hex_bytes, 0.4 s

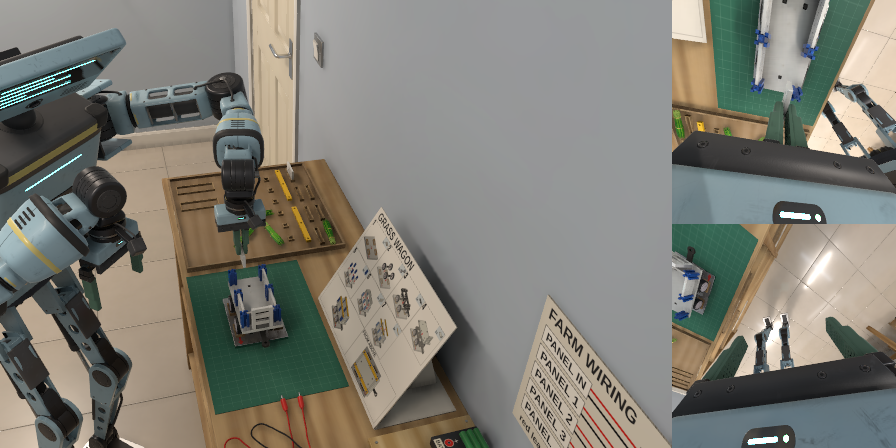R -371 890 999, 0 100 0, -42 0 -91, 110. L -177 1048 1320, 0 100 1, -95 0 -30, 5. Base. Camera 1220, 3 59 81, 100 -5 0

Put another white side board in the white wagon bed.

80080080080080080000098790F91D800800800FFF800800800
